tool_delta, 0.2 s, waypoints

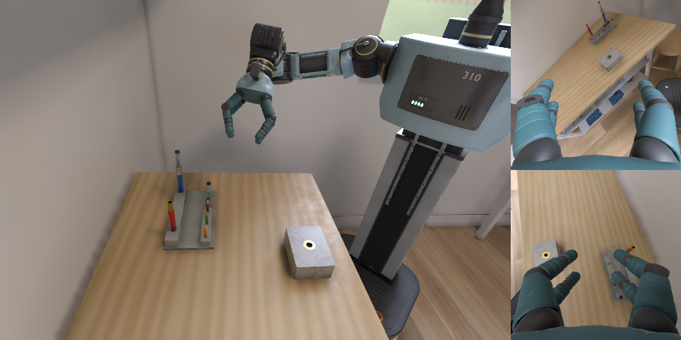R -1 277 551, -17 76 -63, -98 -8 16, 48, tips 19 -33 131, 19 32 131, -19 32 131, -19 -32 131. L 474 231 312, -81 57 16, 46 43 78, 112, tips 19 66 131, 19 -66 131, -19 -66 131, -19 66 131. Base. Camera 551, 4 56 83, 100 -8 0

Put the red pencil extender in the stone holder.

R491546546495493510507t500496500i500504500m500504500r500496500 L500500500500500500500 B500500500
